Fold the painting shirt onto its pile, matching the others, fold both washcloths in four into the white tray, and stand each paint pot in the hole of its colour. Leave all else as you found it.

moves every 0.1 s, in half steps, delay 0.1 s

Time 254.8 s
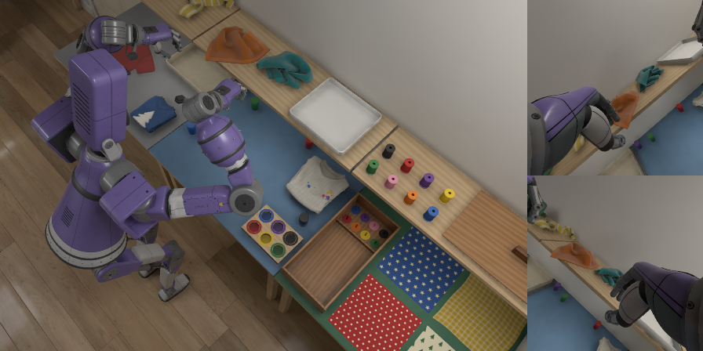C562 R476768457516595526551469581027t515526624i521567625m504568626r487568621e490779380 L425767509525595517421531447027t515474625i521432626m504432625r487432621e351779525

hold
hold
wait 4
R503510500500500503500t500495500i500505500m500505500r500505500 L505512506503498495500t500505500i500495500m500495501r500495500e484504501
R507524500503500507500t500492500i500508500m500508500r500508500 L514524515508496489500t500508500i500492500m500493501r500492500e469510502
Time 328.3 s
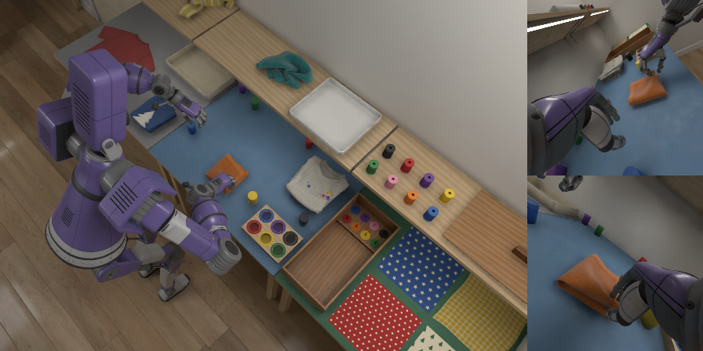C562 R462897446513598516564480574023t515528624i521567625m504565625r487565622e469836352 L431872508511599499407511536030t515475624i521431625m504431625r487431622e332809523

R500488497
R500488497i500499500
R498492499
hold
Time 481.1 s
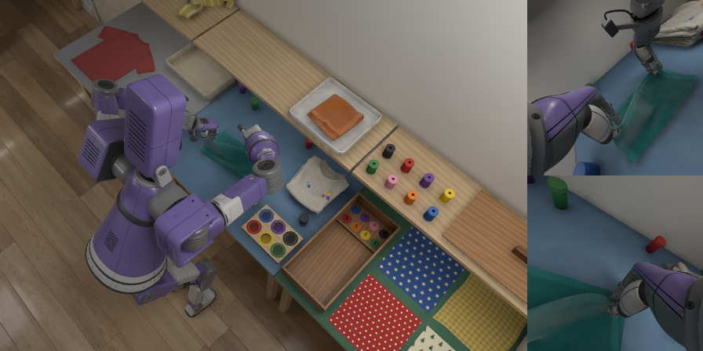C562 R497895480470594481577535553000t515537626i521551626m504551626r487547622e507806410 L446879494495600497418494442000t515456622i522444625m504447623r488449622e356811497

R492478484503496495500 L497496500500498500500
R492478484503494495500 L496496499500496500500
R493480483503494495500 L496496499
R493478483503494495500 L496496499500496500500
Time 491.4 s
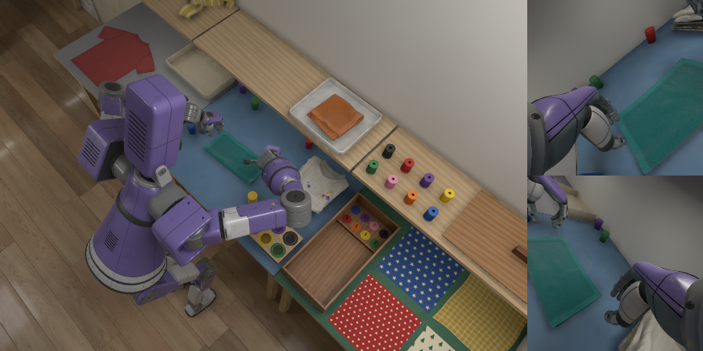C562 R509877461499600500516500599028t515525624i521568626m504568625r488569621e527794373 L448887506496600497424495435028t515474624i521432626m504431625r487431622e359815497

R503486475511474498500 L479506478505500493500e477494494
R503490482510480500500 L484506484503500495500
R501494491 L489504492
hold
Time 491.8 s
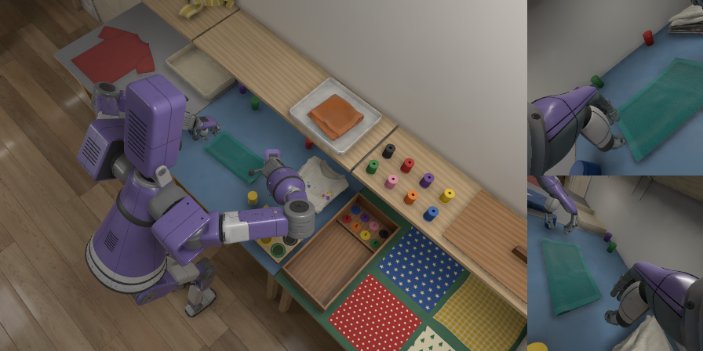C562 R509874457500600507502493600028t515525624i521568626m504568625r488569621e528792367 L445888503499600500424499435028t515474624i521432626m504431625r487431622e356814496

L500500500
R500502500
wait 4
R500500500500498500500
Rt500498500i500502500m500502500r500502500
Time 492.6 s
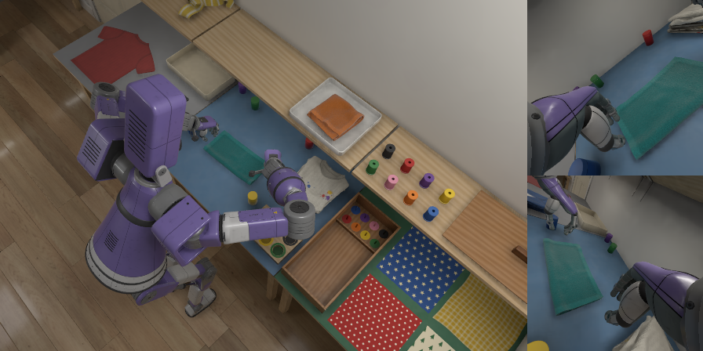C562 R509875457500600507502493600028t515525624i521568626m504568625r488569621e529792367 L445888503499600499424499435028t515474624i521432626m504431625r487431622e355814496

R493500507500494500500t500493500i500507500m500507500r500507500 L497496500501504498500
R484502516500488500500t500487500i500513500m500513500r500512500e495484531 L493492503501506498500
R471506526498480499500t500484500i500516500m500516500r500513500e491476550 L489486505502510497500
R461508534497472500500r500512500e486472564 L487482505502516497500
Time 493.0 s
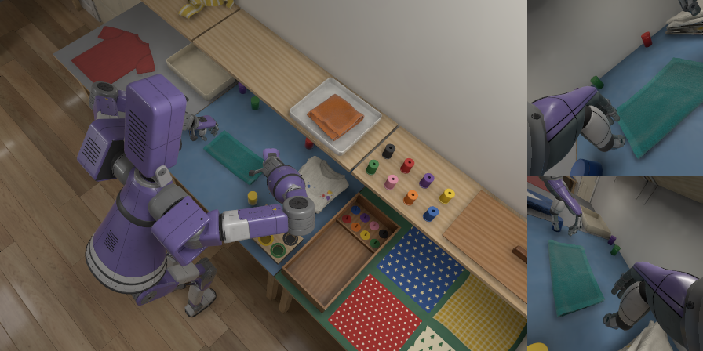C562 R507875459499600507496493600046t515517624i521578626m504578625r488578622e528791369 L444887503500600500422500437028t515474624i521432626m504431625r487431622e354813496

R457512536497470500500 L485482504502518497500
R457512536500470500500 L485480507502516497500
R457514536500470500500 L485482507502516497500
R459514537500470500500 L485484504501518498500
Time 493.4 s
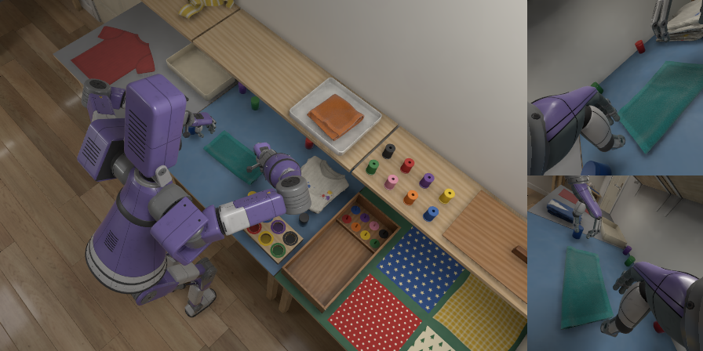C562 R498877466498600506475494597064t515508624i521586626m504586625r488587622e525785383 L441883504503600502415503447028t515474624i521432626m504431625r487431622e350809495

R466510534501472498500e434446603 L485486504501518498500
R470510528498476499500e455480566 L488488506500514497500
R470512521497480500500e477510535 L490490503500512497500
R465514524496480499500e482522529 L492488504502514497500
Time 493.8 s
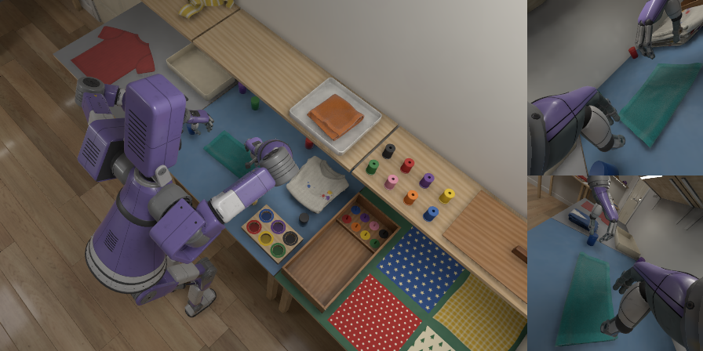C562 R491880472498600505457495590064t515508624i521586626m504586625r488587622e514776402 L439881505505600502410505457028t515474624i521432626m504431625r487431622e346805494

R456520530497476498500e473524537 L489488505502518497500
R453522538500474497500e464528548 L487484508502520497500
R453528535498474499500e461532548 L484490506500520497500
R454528534498472499500e461538544 L484488506500520497500
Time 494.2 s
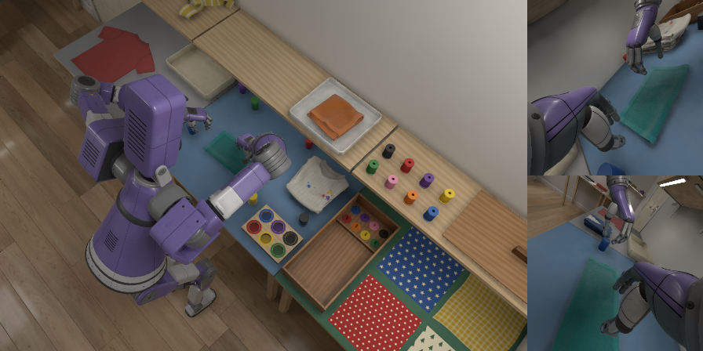C562 R483884479498600503443497582064t515508624i521586626m504586625r488587622e508780410 L436878506507600503405507469028t515474624i521432626m504431625r487431622e343801493

R461528531498472499500e464542536 L487488505500520497500
R467532526498474499500e469546530 L485488507500522497500
R476534520498478499500e475550521 L485490507501522496500
R484536516500486500500e482548512 L483490507501526496500
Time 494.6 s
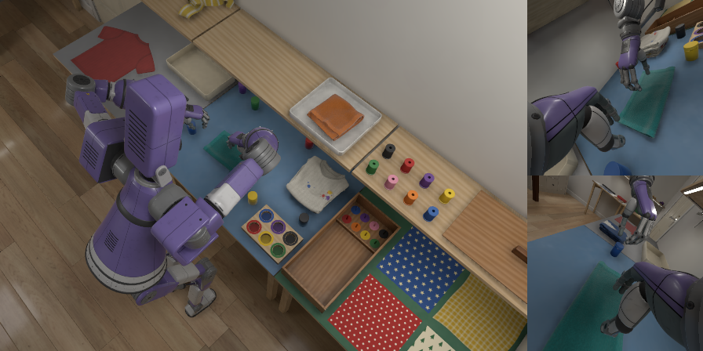C562 R475890485499600500428499569064t515508624i521586626m504586625r488587622e501789418 L433876508509600501402510483028t515474624i521432626m504431625r487431622e340798491

R489538512500494500500e488550506 L483490507501530496500
R491540506e493546500 L487494505501528496500
R497530505e497536498 L491492506501522496500
R499520502 L493496503500514497500
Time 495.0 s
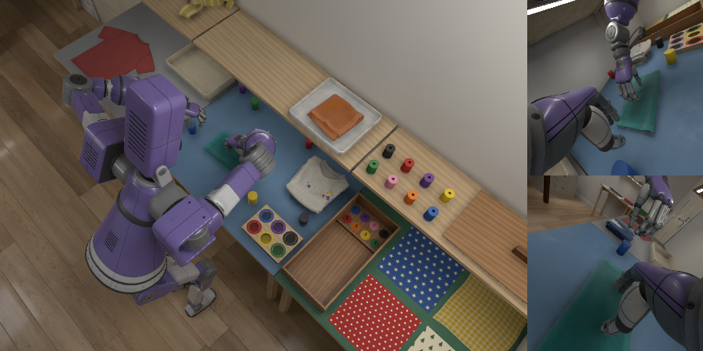C562 R473898487499600500425499566064t515508624i521586626m504586625r488587622e498799420 L430874509513599500401513502028t515474624i521432626m504431625r487431622e338796490

hold
L500498500500502500500
L500500500
hold
hold
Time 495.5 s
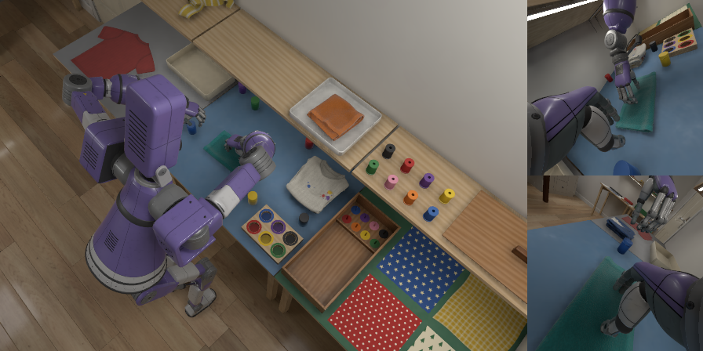C562 R473900487499600500425499566064t515508624i521586626m504586625r488587622e497802420 L430873509514599499401514506028t515474624i521432626m504431625r487431622e338796490

R500502500
R500506500
R500510500
R500512500e501518496
R500512500e502518494
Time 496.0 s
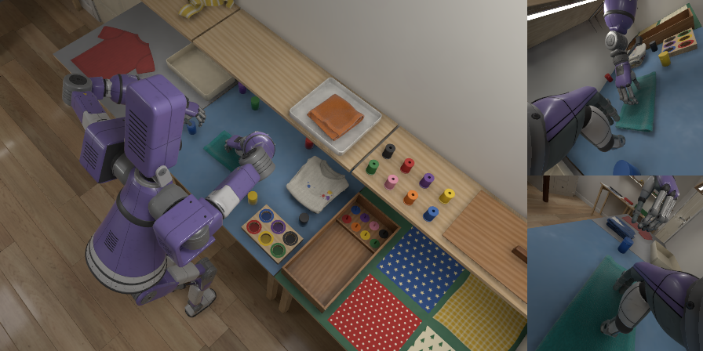C562 R473901487499600500425499566064t515508624i521586626m504586625r488587622e497803420 L430873509514599499401514506028t515474624i521432626m504431625r487431622e338796490

R500510500e502516494
R500506500
hold
hold
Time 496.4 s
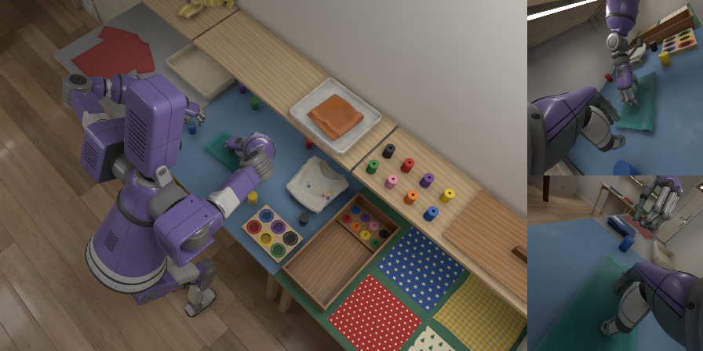C562 R473903487499600500425499566064t515507624i521586626m504586625r488587622e497806419 L430873509514599499401514506028t515474624i521432626m504431625r487431622e338796490

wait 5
Rt500502500m500499500r500499500
Rt500503500r500495500
Rt500508500i500497500m500498500r500494500
Rt501513500i500494500m500496500
Rt501514499i500492500
Rt501514498i500491499m500494499r500497500
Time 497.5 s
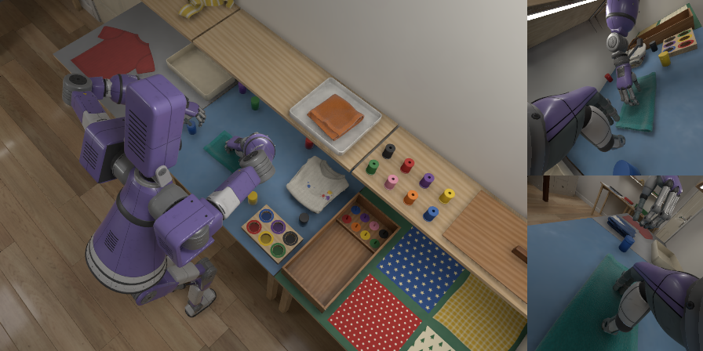C562 R473903487499600500425499566056t515514624i521584626m504585625r488582622e497806419 L430873509514599499401514506028t515474624i521432626m504431625r487431622e338796490

Ri500492499m500494499r500495500
Rt500505499m500494499r500493500
Rt499501500m500495500r500493500
Rt499498501
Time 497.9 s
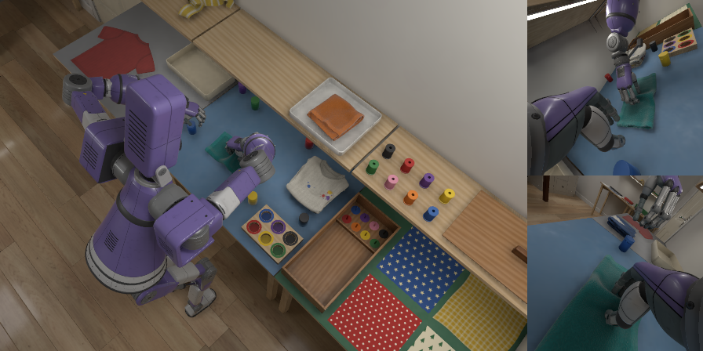C562 R473903487499600500425499566035t516526623i521575625m504578624r488577622e497806419 L430873509514599499401514506028t515474624i521432626m504431625r487431622e338796490

Rm500498501r500497500
Rt500503500i500497500m500497500r500497500
hold
Rt501508499i500494500m500496500
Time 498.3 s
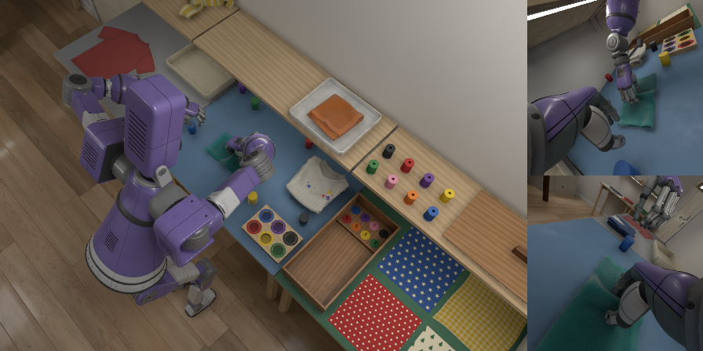C562 R473903487499600500425499566032t515526623i521573625m504574625r488571622e497806419 L430873509514599499401514506028t515474624i521432626m504431625r487431622e338796490

Rt501510498i500493500m500495500r500498500
Rt501510498i500493499r500498500
Rt500508498i500494499m500495499r500496500
Rt500503500r500496500
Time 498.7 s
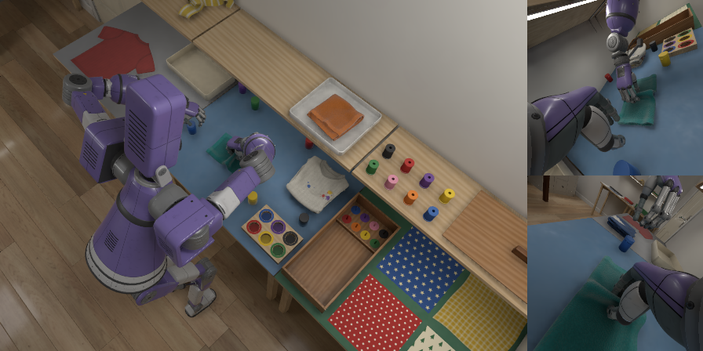C562 R473903487499600500425499566015t516537622i521566624m504569624r488568622e497806419 L430873509514599499401514506028t515474624i521432626m504431625r487431622e338796490

Rt499498501i500499500m500498500r500496500
Rt499496502i500501501r500497500
Rt499496502r500497500
Rt499496501
Rm500499500r500498500
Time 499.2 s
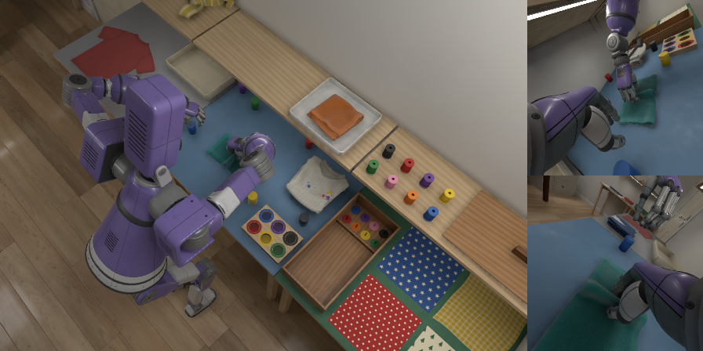C562 R473903487499600500425499566018t515533624i521566625m504567624r488563622e497806419 L430873509514599499401514506028t515474624i521432626m504431625r487431622e338796490

Rr500498500
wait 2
Rt500499501m500500501
hold
Ri500501500
Rt500503499i500498500m500498500
Rt501508498i500496499m500496499r500499500
Rt501513496i500493498m500495498
Rt501513496i500493498m500495498
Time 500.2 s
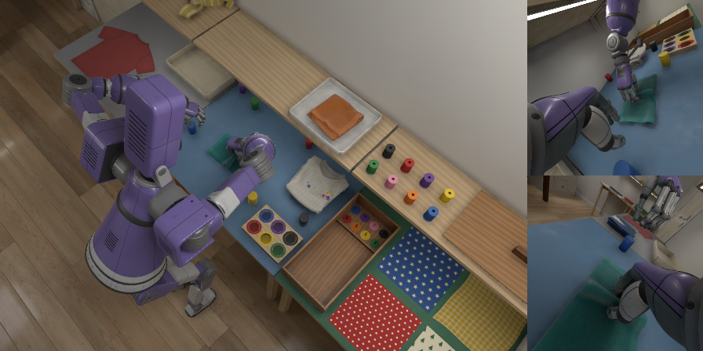C562 R473903487499600500425499566014t515535623i521563625m504564625r488561622e497806419 L430873509514599499401514506028t515474624i521432626m504431625r487431622e338796490

Ri500494499
Rr500499500
Rt501509497
Ri500494498m500497500r500498500
hold
Rt501510497
Ri499494498m500497499
hold
Rr500499500
Rt501510496i500493498
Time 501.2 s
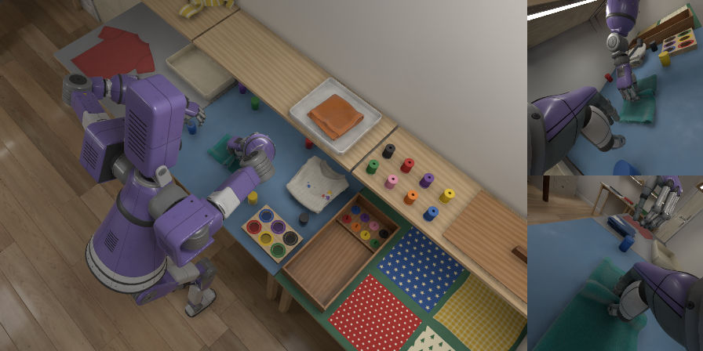C562 R473903487499600500425499566008t515539623i521561624m504561624r488558622e497806419 L430873509514599499401514506028t515474624i521432626m504431625r487431622e338796490

Rm500497499
R500498500
R500492500
R500486500
R500480500e511486495
R500476500e512486494
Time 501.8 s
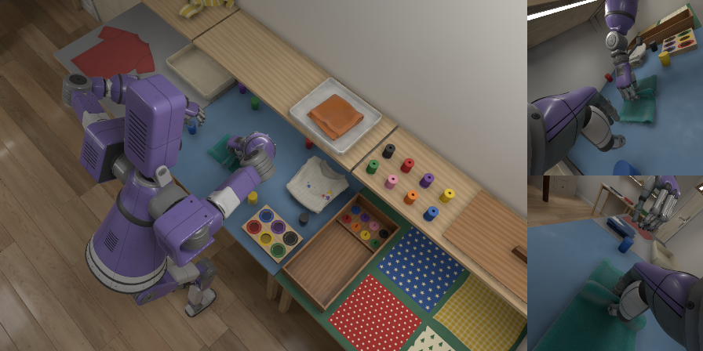C562 R473901487499600500425499566007t515538623i521561624m504561624r488558622e498804419 L430873509514599499401514506028t515474624i521432626m504431625r487431622e338796490

R500476500e512484494
R500476500e510482497
R500478500e510484497
R502474501e509482494
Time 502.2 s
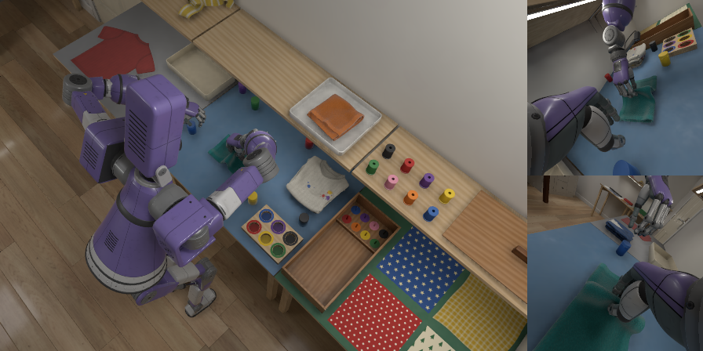C562 R473896487499600500425499566007t515538623i521561624m504561624r488558622e500801417 L430874509514599499401514506028t515474624i521432626m504431625r487431622e338796490

R500476500e508482496
R500476500e508484496
R500484500e506490495
R500488500e505494496
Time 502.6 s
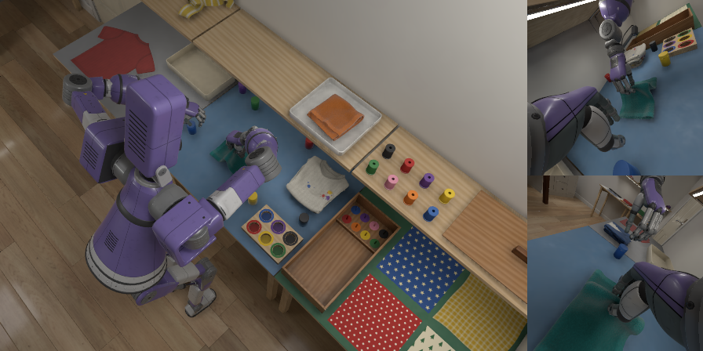C562 R473891487499600500425499566007t515538623i521561624m504561624r488558622e502798417 L430873509514599499401514506028t515474624i521432626m504431625r487431622e338796490

hold
R500498500
hold
hold
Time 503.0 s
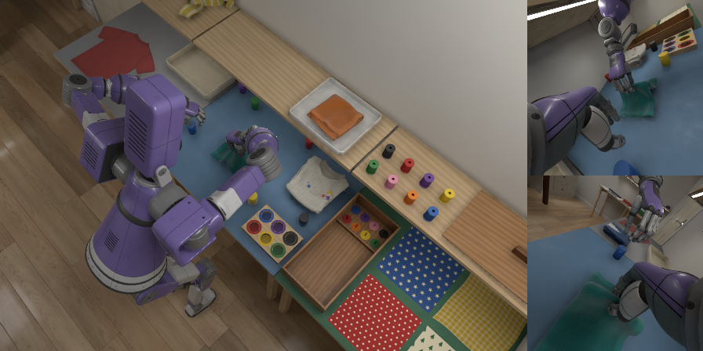C562 R473890487499600500425499566007t515538623i521561624m504561624r488558622e503797416 L430873509514599499401514506028t515474624i521432626m504431625r487431622e338796490

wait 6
R500492500
R500482500500502500500
R500470500500504500500
R498464499500506500500
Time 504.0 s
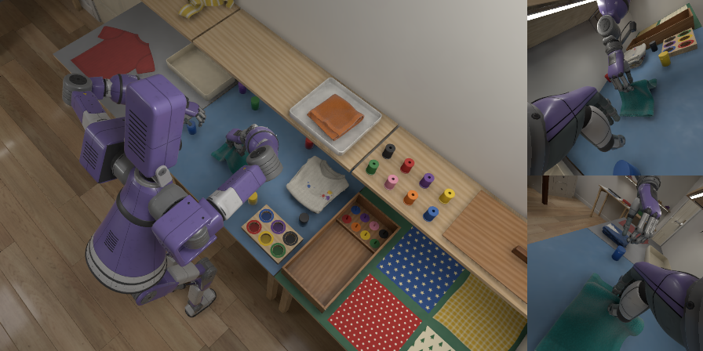C562 R473887487499600500426499567007t515538623i521561624m504561624r488558622e503794416 L430873509514599499401514506028t515474624i521432626m504431625r487431622e338796490

R501460498500506500500
R501460498500506500500
R501460498500506500500
R500462497500506500500
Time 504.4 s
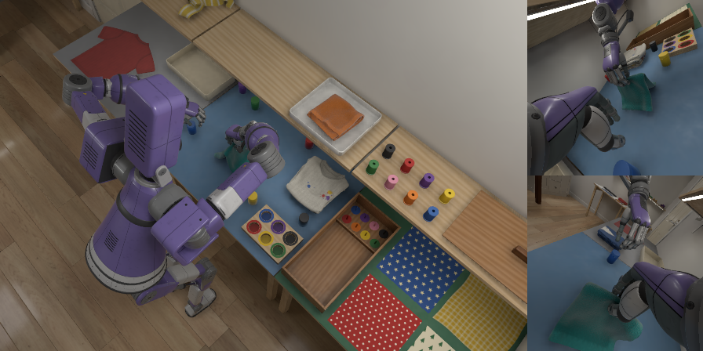C562 R473880487499600501428499570007t515538623i521561624m504561624r488558622e504788415 L430873509514599499401514506028t515474624i521432626m504431625r487431622e338796490

R501462496500506500500
R500462497500508500500
R500464497499510502500
R500464497502512501500
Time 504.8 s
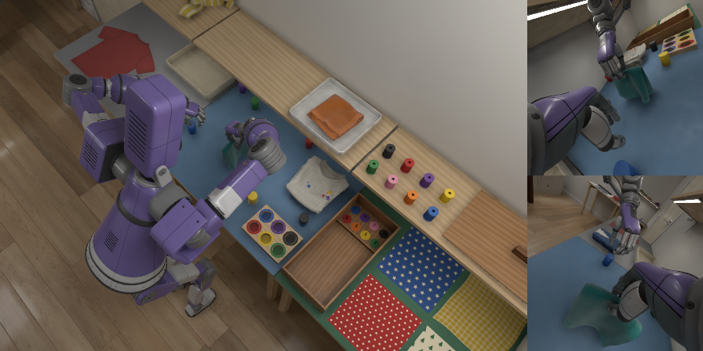C562 R473872486499600501432499573007t515538623i521561624m504561624r488558622e505780414 L430873509514599499401514506028t515474624i521432626m504431625r487431622e338796490

R501466496502518501500
R502466494502524501500
R502466494503528502500
R500464493504530501500
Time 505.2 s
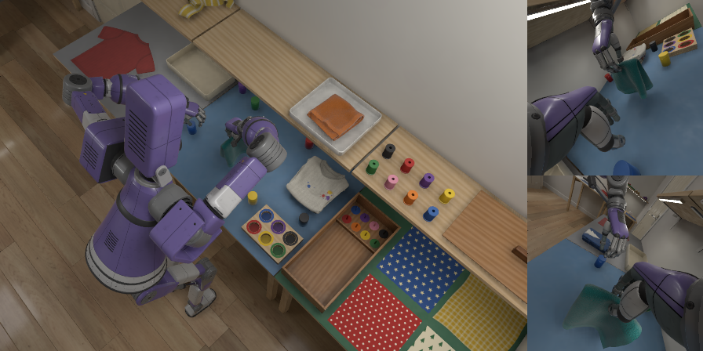C562 R473865485498600502443497582007t515538623i521561624m504561624r488558622e504771412 L430873509514599499401514506028t515474624i521432626m504431625r487431622e338796490

R501466491504530501500
R501466491503528502500
R503468490503528502500
R503468490502528501500
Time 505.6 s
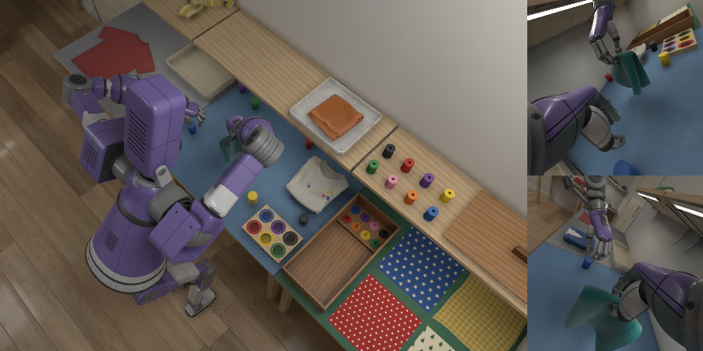C562 R473858484497600506461494592007t514539623i521561624m504561624r488558622e502760410 L430873509514599499401514506028t515474624i521432626m504431625r487431622e338796490

R502470487502528501500
R502468487504528501500
R502470487504528501500
R504472488502528501500
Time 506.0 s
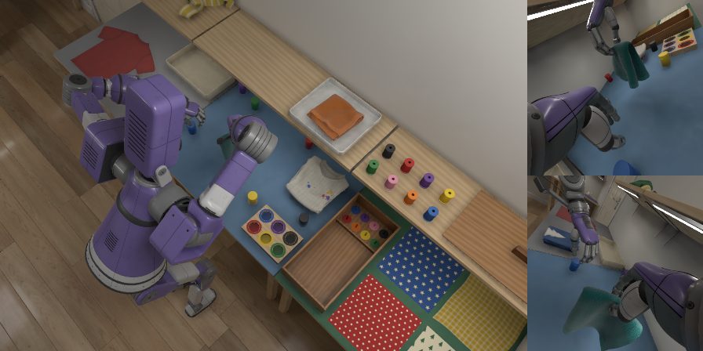C562 R474852481498600509481491598007t513539623i521561624m504561624r488558622e497751408 L430873509514599499401514506028t515474624i521432626m504431625r487431622e338796490

R503476490502524501500
R501482491502518501500e489480492
R502490494
R501496498
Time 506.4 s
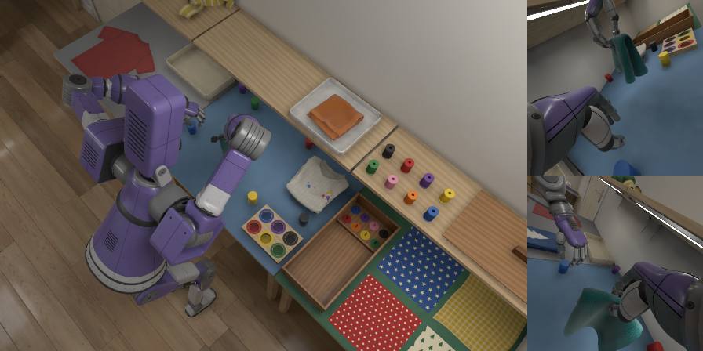C562 R474847479499599510496490599007t513539622i521560624m504561624r488558622e492744406 L430873509514599499401514506028t515474624i521432626m504431625r487431622e338796490

hold
hold
hold
hold
